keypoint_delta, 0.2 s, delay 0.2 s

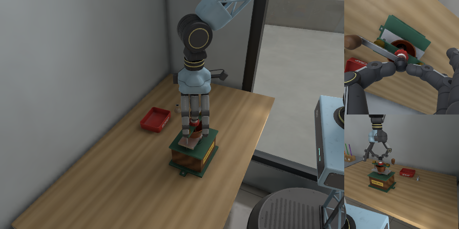R 43 539 666, 0 100 0, -2 0 -100, 18, tips 0 -23 159, 30 95 176, 0 18 160, -30 94 176. Camera 767, -4 63 77, 100 6 0

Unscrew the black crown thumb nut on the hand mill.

R500500500514500501485500498t500499500i500500500m500501500r500500500
